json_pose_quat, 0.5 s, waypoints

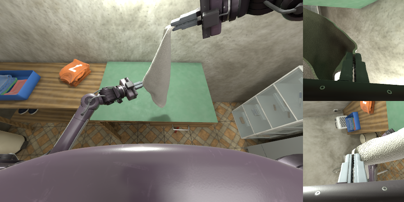R 498 -75 573, 20 88 -42, -11 -41 -91, 3. L 524 44 255, 56 -79 -23, 83 52 21, 3. Base. Head 0 60. Camera 121 -1 760, 50 0 -87, 0 -100 0
{"right": {"position": [0.498, -0.075, 0.573], "rotation": [0.535, -0.837, 0.100, -0.055], "gripper": 0.003}, "left": {"position": [0.524, 0.044, 0.255], "rotation": [0.578, 0.433, 0.655, -0.224], "gripper": 0.003}, "base": [0.000, 0.000, 0.000], "head": [-0.001, 1.048]}

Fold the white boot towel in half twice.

{"right": {"position": [0.508, -0.076, 0.567], "rotation": [0.548, -0.835, -0.031, -0.040], "gripper": 0.000}, "left": {"position": [0.525, 0.075, 0.265], "rotation": [0.556, 0.468, 0.666, -0.167], "gripper": 0.000}, "head": [0.000, 1.047]}
